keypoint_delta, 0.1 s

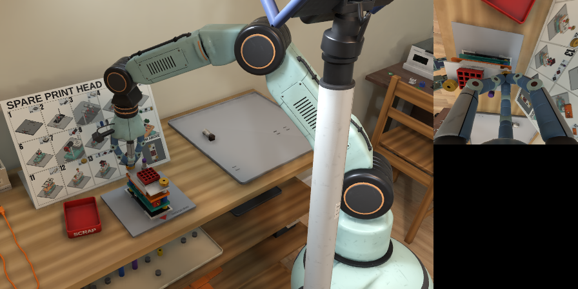R -196 700 909, -1 100 0, -30 0 95, 3, tips 0 -10 147, 9 4 147, -7 4 146. Base. Camera 826, 3 57 82, 100 -6 0

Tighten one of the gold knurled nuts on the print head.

R500507501493500494510500505t500499501i500502501m497500501 B500500500
